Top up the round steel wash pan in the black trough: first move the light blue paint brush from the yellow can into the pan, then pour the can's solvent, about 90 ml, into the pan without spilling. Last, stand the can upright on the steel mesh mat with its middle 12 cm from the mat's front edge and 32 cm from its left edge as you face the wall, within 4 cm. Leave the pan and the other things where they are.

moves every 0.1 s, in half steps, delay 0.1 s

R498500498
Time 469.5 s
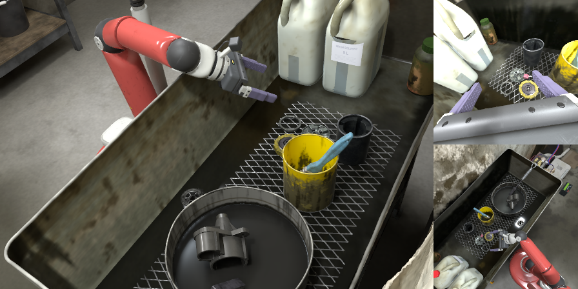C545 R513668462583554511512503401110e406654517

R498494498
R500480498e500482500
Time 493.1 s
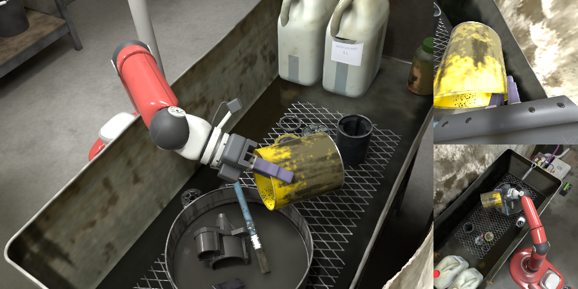C545 R516654372585545474528418450008e431644467

R523516534485498535500
R519514544485498535500
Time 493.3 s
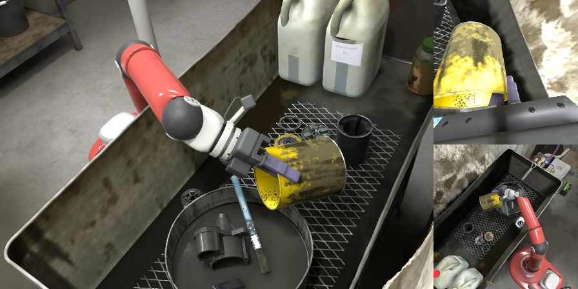C545 R519656375579554472539420455008e434643468

R516514549485498535500
R514514553485498535500
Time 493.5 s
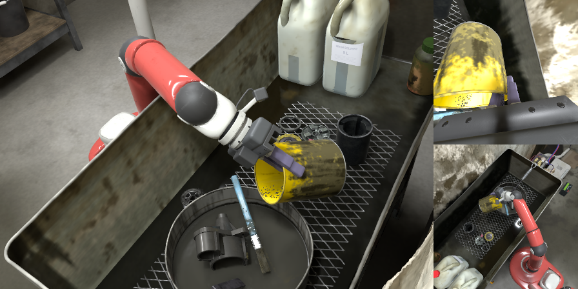C545 R520658380572562469549423459008e435642471

R512516555485498535500
R510520553485498535500
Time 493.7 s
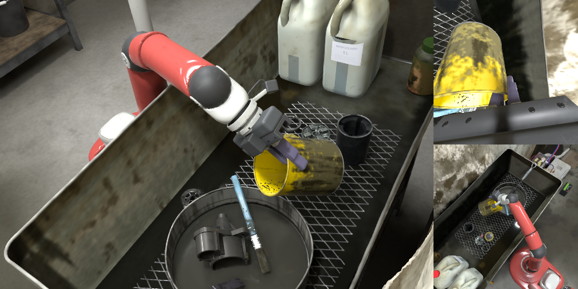C545 R522660386563570466560428464008e436642475

R508520551485496535500
R506522551485496535500
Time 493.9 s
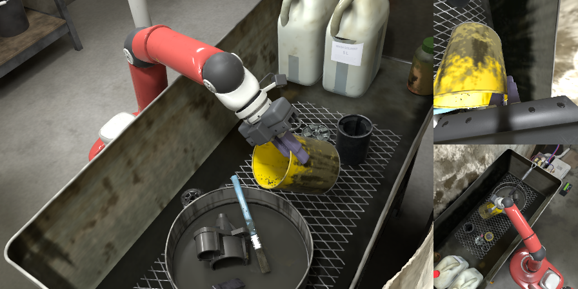C545 R523662391554575462569435469008e437641478

R504522550487498535500
R502524548485498535500
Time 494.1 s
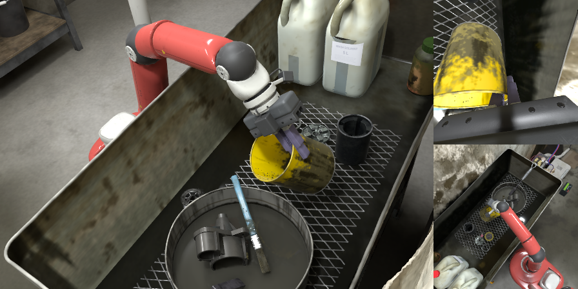C545 R524665396545580459577443473008e438641480

R501524544485498535500
R497524540485496533500
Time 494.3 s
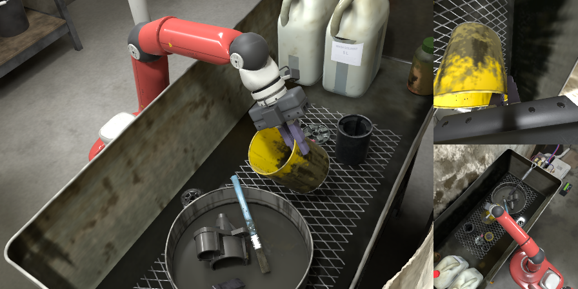C545 R524667401534582455584452476008e439640482

R495522536483496533500
R494524532483496535500
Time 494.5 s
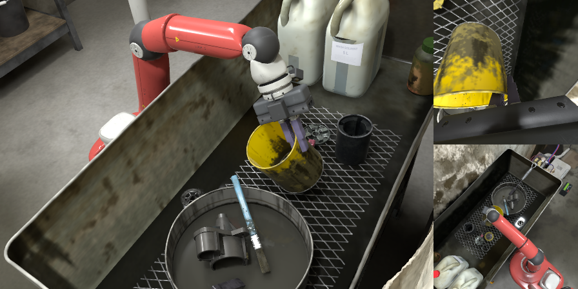C545 R524670405525583450590461480008e440640484

R494524532483498535500
R494528530483498535500
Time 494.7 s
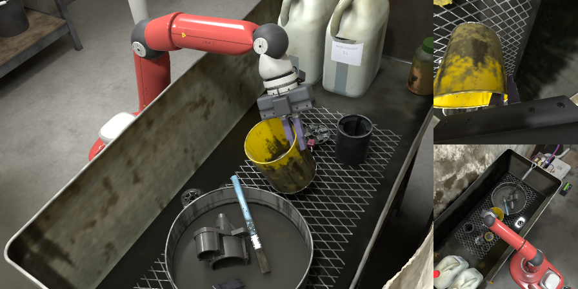C545 R523673408515582445595472483008e441640484

R492526529483496533500
R492528527486496531500
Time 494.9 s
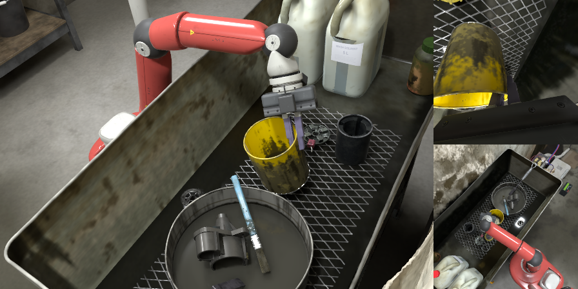C545 R523676411506580440598483486008e442640485

R492528525488498529500
R492526519490498523500
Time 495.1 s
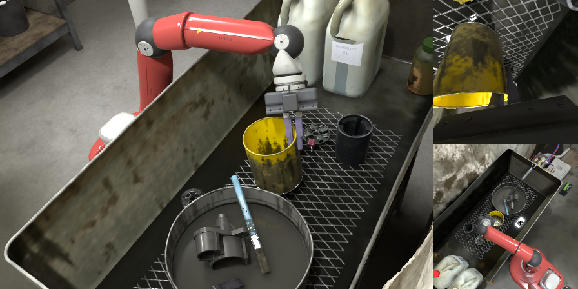C545 R522679414498577436599493488008e443641485

R495524514493498515500
R496524506
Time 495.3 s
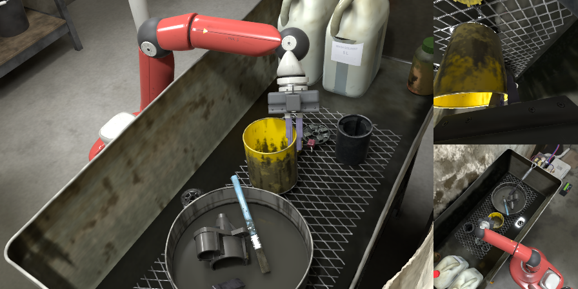C545 R522682416494575434599498489008e444641485

R498522502
R498516500
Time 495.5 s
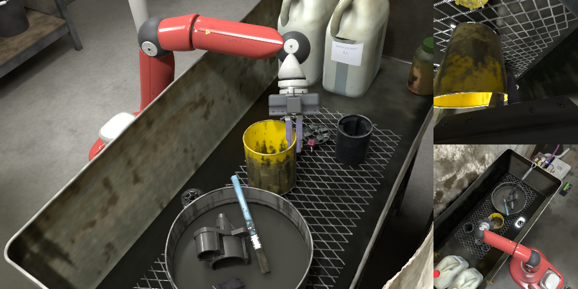C545 R522684416493575434599499489008e444641485

R498508500
R498504500
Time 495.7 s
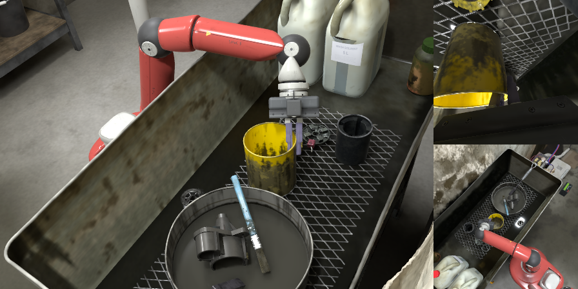C545 R522685416493575434599499489008e444641485

hold
hold
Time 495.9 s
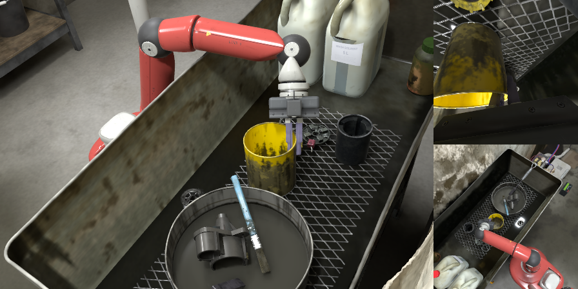C545 R522685416493575434599499489008e444641485

R498502500498500500536
R496504500
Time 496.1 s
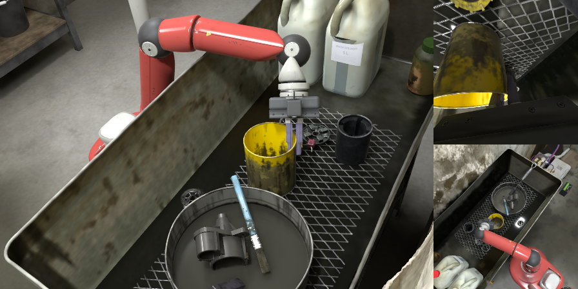C545 R522685416493575434599500489016e444641485

hold
hold
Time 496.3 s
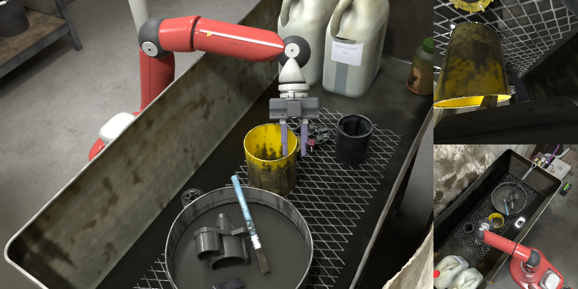C545 R522686416493574434599500489044e444641485

hold
R500492502
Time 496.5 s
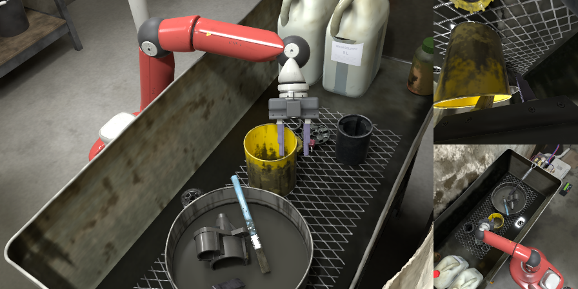C545 R522686416493574434599499489044e444641485

R499482508
R500466520
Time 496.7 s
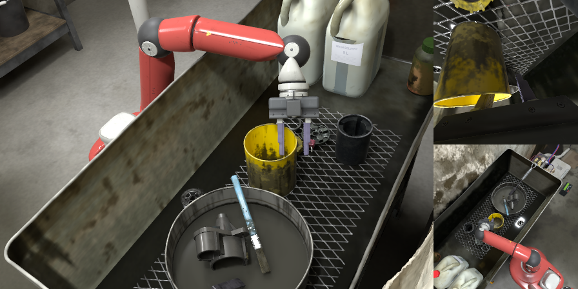C545 R522684417493574434599500489044e444641486

R500448530500500500512
R499434534
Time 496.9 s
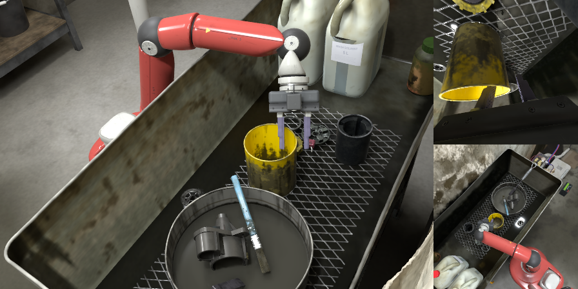C545 R522679420493574434599499489052e444641487

R499428536498500500539
R501424536
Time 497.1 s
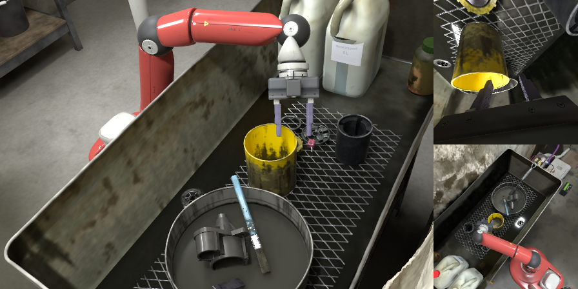C545 R523672424493574433599499489070e444640487

R501422534500500500540
R500432526
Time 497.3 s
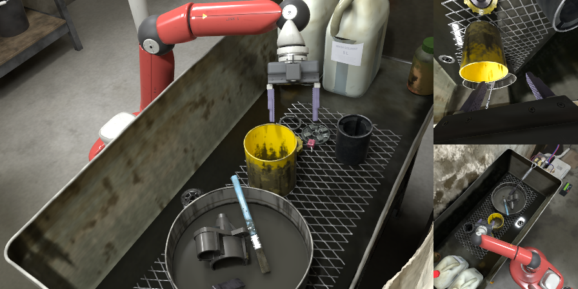C545 R523664427493574433599499489099e445641488

R499452516
R499472508
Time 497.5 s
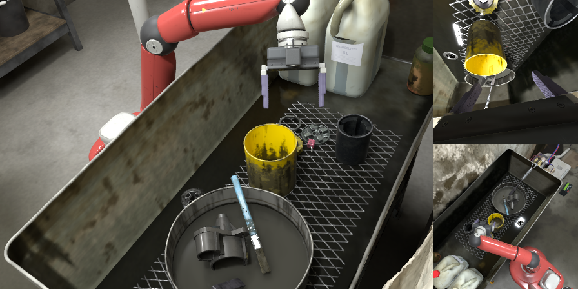C545 R523658429493574433599499489110e446641487

R498488502
hold
